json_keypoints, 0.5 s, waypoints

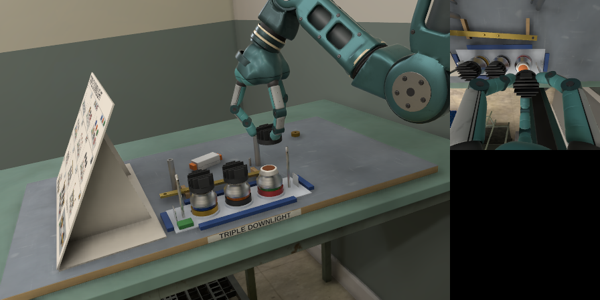R 382 198 978, 0 -1 -100, -36 -93 1, 43, tips 0 -27 152, 26 15 152, -27 16 152. Base. Camera -315 391 1219, 92 -14 -36, -19 -97 -11
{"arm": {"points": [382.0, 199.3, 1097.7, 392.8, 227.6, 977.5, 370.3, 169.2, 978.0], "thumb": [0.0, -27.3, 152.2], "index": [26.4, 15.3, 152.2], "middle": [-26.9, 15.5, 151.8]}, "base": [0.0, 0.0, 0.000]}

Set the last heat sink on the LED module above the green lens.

{"arm": {"points": [379.6, 202.9, 1058.0, 387.5, 225.4, 938.0, 370.8, 180.5, 938.0], "thumb": [0.0, -17.5, 148.8], "index": [12.6, 7.9, 146.7], "middle": [-14.3, 8.3, 146.7]}, "base": [0.1, 0.0, 0.000]}
